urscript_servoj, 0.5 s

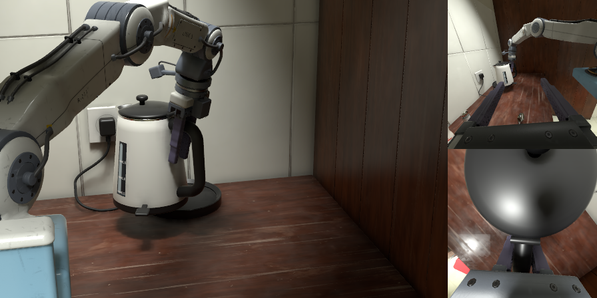R joints 36 65 45 14 71 95, 797 -495 177, 13 18 -98, 70 -71 -4, 24. L joints 15 32 144 86 86 5, 577 14 327, 19 -98 -7, -98 -19 2, 80. Torso joints 803. Camera -587 -282 705, 92 -20 -35, -22 -98 -1
servoj([0.6305, 1.1353, 0.7820, 0.2372, 1.2313, 1.6564]) # right
rq_move(179) # right
servoj([0.2631, 0.5618, 2.5184, 1.4984, 1.5051, 0.0788]) # left
rq_move(0) # left
set_torso([0.803])

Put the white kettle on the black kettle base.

servoj([0.5921, 1.1618, 0.7131, 0.2071, 1.1390, 2.3070]) # right
rq_move(255) # right
servoj([0.2648, 0.5626, 2.5198, 1.4969, 1.5055, 0.0763]) # left
